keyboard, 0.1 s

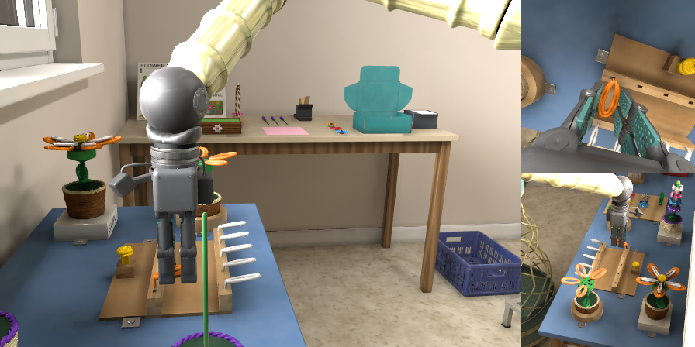R -111 307 605, 0 100 -2, -14 2 99, 29. Camera 377, 1 27 96, 100 -2 0

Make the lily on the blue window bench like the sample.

> a2 r14 w11 q4 x15
